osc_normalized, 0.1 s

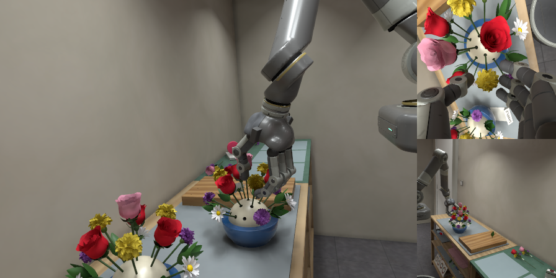R 465 159 204, 32 -19 -93, -86 35 -37, 45, tips 0 -35 176, 30 31 177, 0 34 178, -30 31 178. Base. Camera 321 837 426, 35 -92 -16, -94 -34 -9

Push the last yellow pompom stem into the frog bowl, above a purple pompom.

[-0.007, 0.013, 0.024, 0.000, 0.000, 0.000, 0.41, 0.000, 0.000, 0.000, 0.000, 0.000, 0.000, 0.000, 0.000, 0.000, 0.000, 0.000, 0.000, 0.000, 0.000, 0.000]
